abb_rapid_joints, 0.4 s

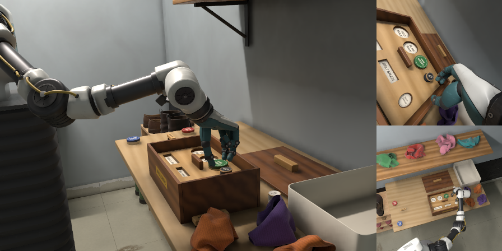R joints 34 44 66 57 -72 -44, 537 -544 138, 5 -10 -99, 92 40 0, 39, tips 15 20 124, 24 74 126, 7 74 126, -10 40 66, -21 39 59. Torso joints 378. Base. Camera 179 -1340 476, 32 91 -27, 94 -35 -6
MoveAbsJ [33.7,44.3,65.8,57.2,-72.1,-43.8], vmax, fine, tool0;
g_MoveTo 39.3;
Set_thumb [15.3,19.8,124.3];
Set_index [24.0,73.9,125.5];
Set_middle [6.6,74.3,125.6];
Set_ring [-9.9,40.1,65.6];
Set_little [-21.3,39.1,59.3];
Set_torso [378.4];
Set_base [0.0,0.0,0.0];

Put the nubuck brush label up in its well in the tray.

MoveAbsJ [25.3,52.0,69.8,60.8,-66.4,-26.5], vmax, fine, tool0;
Set_thumb [15.2,19.9,124.3];
Set_index [24.0,73.7,125.5];
Set_middle [6.5,74.7,125.7];
Set_ring [-10.0,40.2,65.9];
Set_little [-20.9,39.1,59.3];
